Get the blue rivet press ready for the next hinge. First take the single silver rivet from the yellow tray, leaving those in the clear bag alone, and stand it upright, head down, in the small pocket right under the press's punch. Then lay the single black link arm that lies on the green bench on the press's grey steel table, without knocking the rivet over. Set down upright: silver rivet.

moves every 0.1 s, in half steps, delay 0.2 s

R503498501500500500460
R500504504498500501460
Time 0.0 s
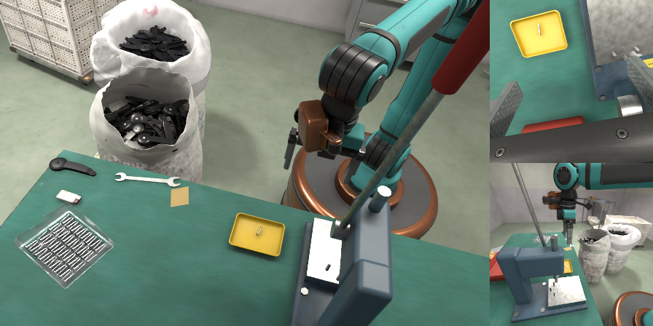C547 R552641378500600500597500477110

R495516508494502501460
R488540515487504506460
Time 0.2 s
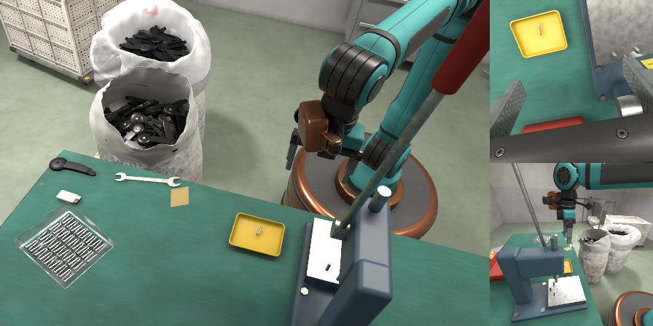C547 R552641378500600500597500477091

R480566521479508508460
R475590527471510511500
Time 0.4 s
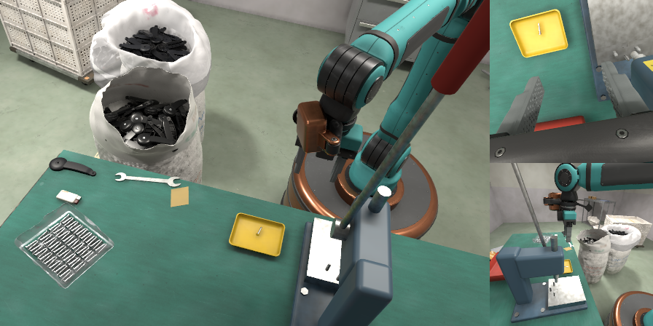C547 R551643379500600498597500477051

R469604531467512511500
R468612532463512513500
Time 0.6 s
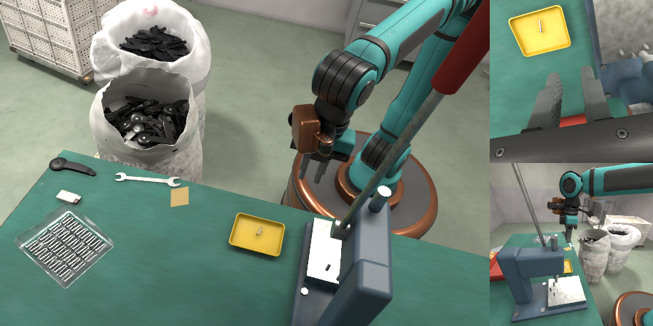C547 R549649380497600492597501474022

R467614530463512513500
R466616528464512515500
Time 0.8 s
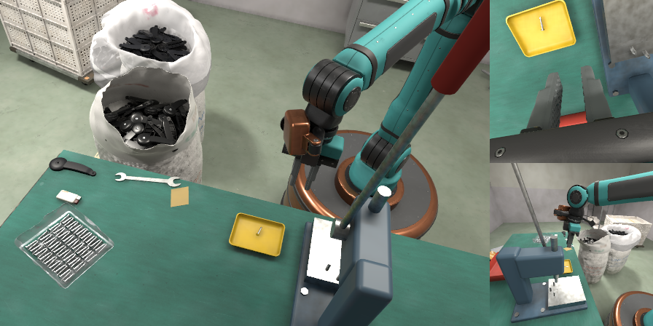C547 R546659383494598482596501471022

R466614525464514515500
R467616523464514515500
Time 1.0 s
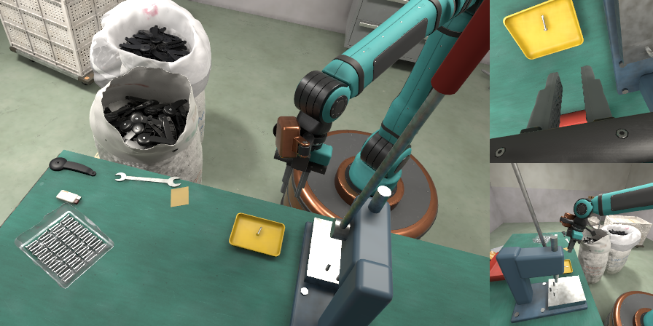C547 R543669385489595472595501467022

R468614517463512513500
R470606512468510513500
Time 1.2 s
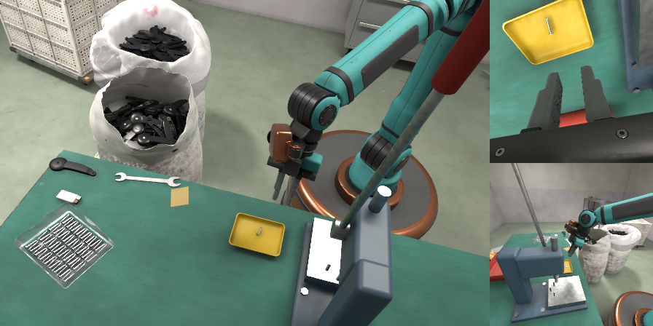C547 R540679387484591462593501464022

R474596504474510511500
R480574503484508508500
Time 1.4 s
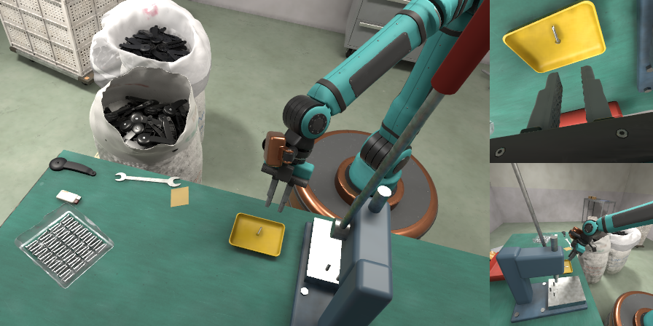C547 R537689388480586453592500461022

R490550499
R494526499497502502500
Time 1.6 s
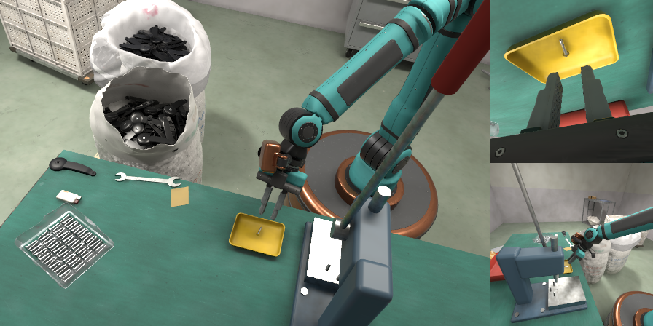C547 R535697389476582448591500458022

hold
hold
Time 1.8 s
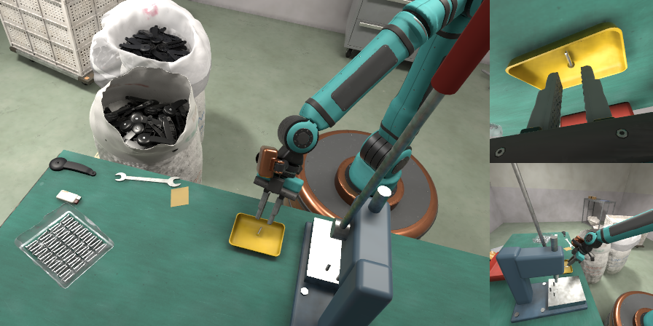C547 R534702389474580446590500457022

hold
hold
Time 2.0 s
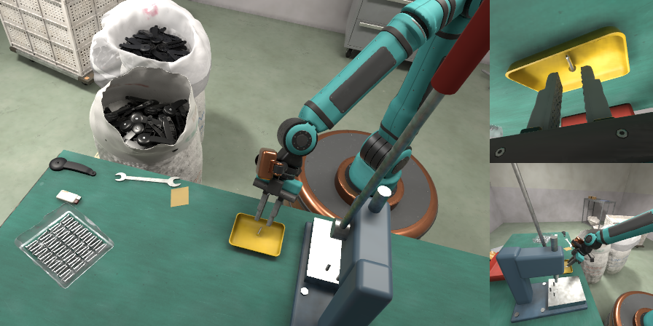C547 R534703388474580446590500457022

hold
R503494501
hold
R504494502
hold
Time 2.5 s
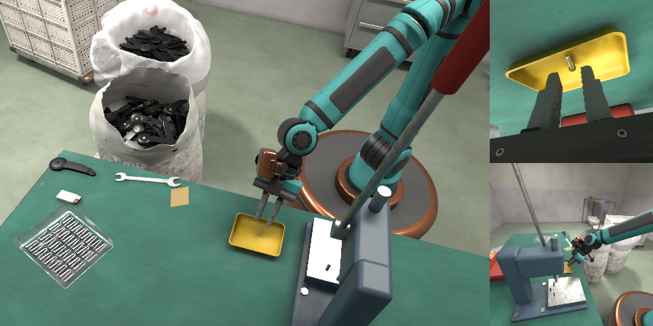C547 R534703388474580446590500457022

hold
hold
R502498499
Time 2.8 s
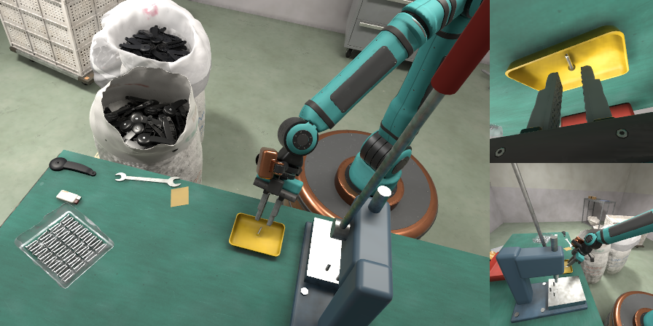C547 R534702389474580446590500457022

R501500497
R501502497500498500500
R498506497
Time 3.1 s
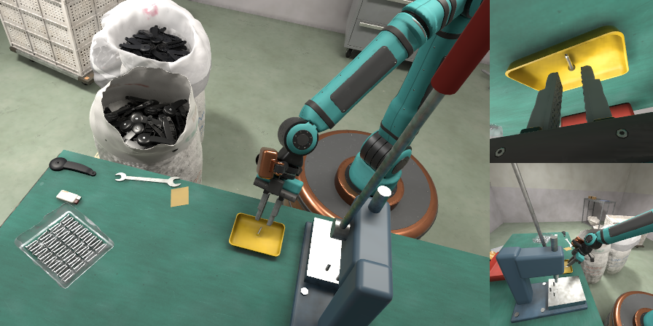C547 R534702388474580446590500457022

R498508497
R500510496498498501500
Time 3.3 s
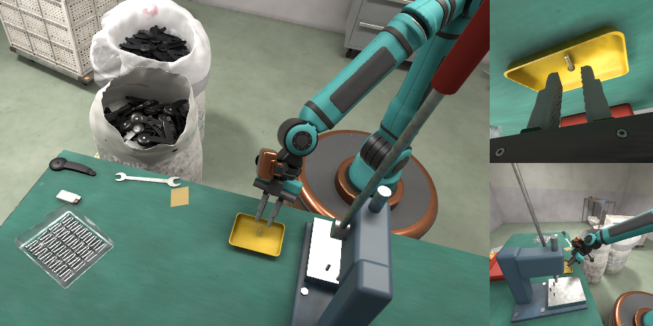C547 R534703388474580446590500457022

R500510496
R501510497
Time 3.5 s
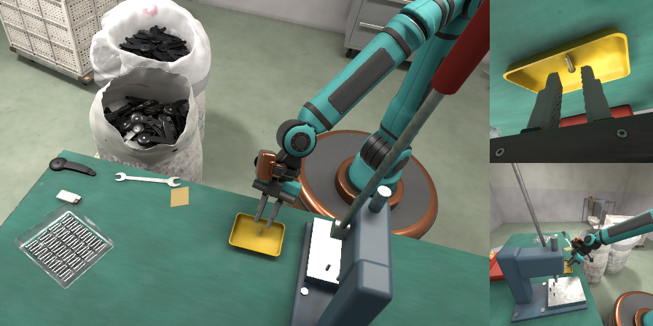C547 R533704388474580446590500457022

R499510498500498500500
R500510500
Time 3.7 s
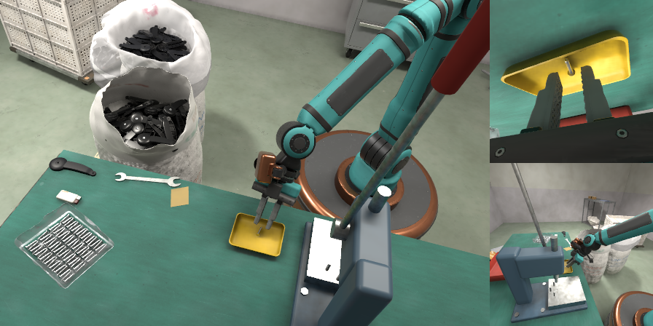C547 R533705387475580445591500458022

R500508500
R503506501
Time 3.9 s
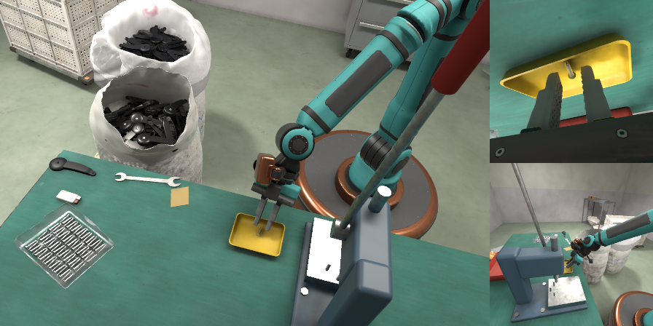C547 R533706387475580445591500458022

R503506501
R503506501
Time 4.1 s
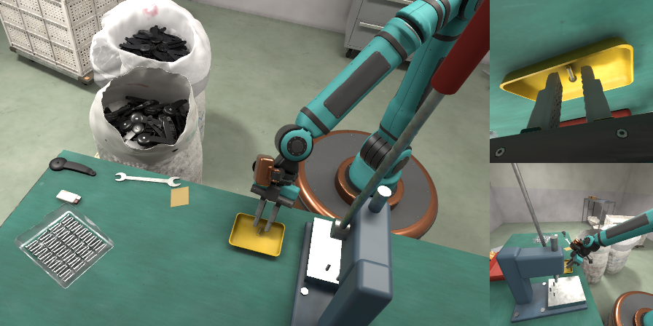C547 R533707387475580445591500459022

R501506502
R501506502
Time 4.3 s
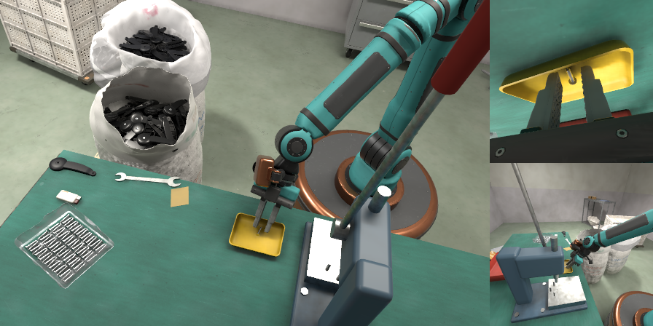C547 R533708387475580445591500459022

R501498502
hold
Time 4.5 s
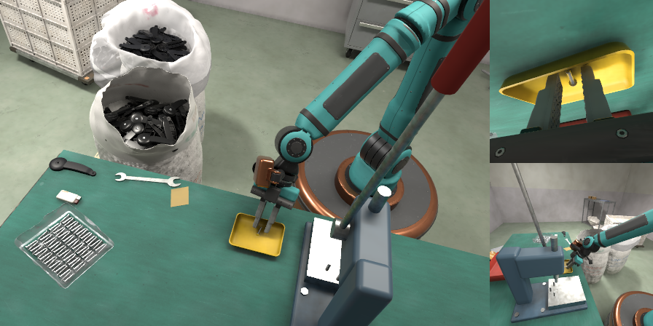C547 R533708387475580445591500459022

hold
hold
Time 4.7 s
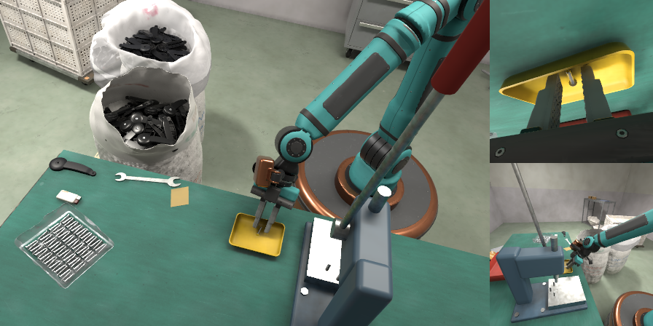C547 R533708387475580445591500459022

hold
hold
R503498501500500500478
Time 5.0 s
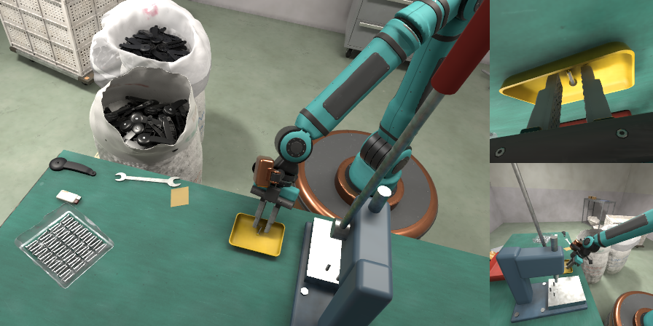C547 R533708387475580445591500459022

hold
hold
hold
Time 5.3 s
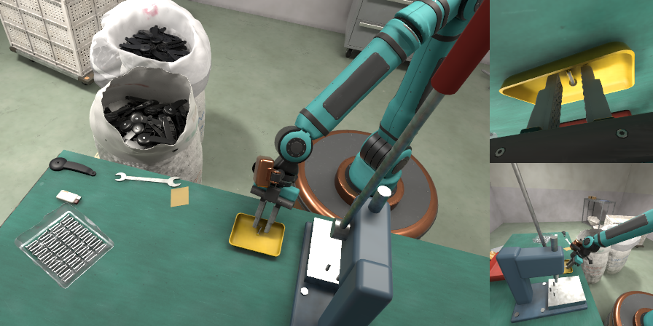C547 R533708387475580445591500459016

R501498502
hold
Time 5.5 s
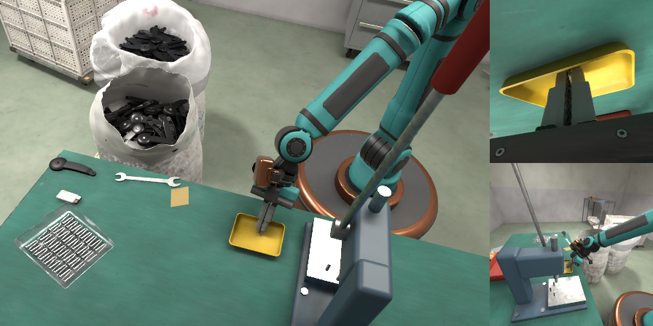C547 R533708387475580445591500459003

hold
R503488501499502498500
R506478501499506494500
R513462502494518483500
R519452500489530471500
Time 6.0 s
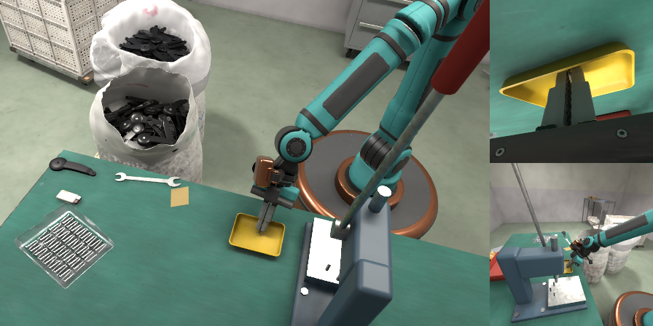C547 R533708387475580445591499458003

R528448499485542457500
R534452498483550449500
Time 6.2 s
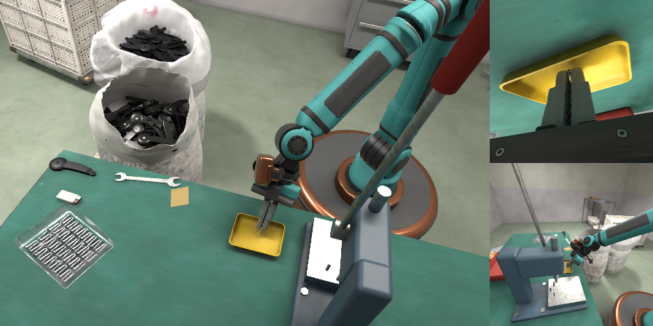C547 R534705387476580445589496455003

R539456499482554443500
R543460497481556442500
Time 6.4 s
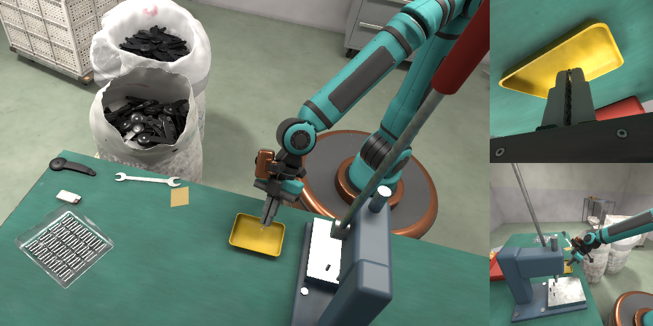C547 R536701387479580444582484446003

R547464497481556442500
R551468495481556442500
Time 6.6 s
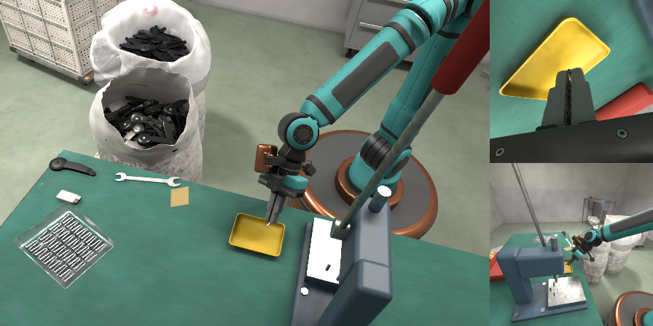C547 R539697386483580443569468435003

R552470494481556442500
R554474493481556442500
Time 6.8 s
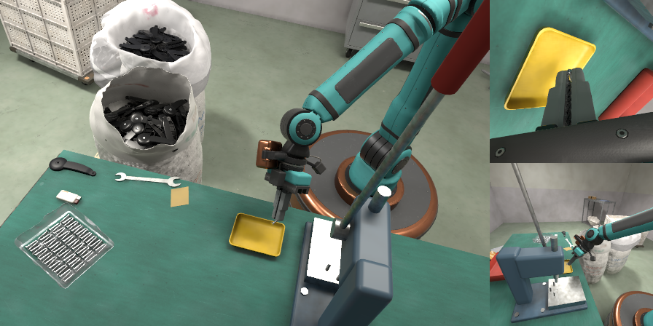C547 R543694386488580441549453427003

R553476491479556443500
R555478490479556443500
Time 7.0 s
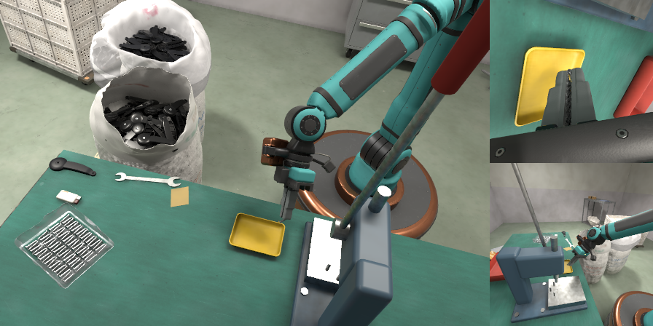C547 R547692386491578438527442423003

R554480488479556443500
R554482485481556442500
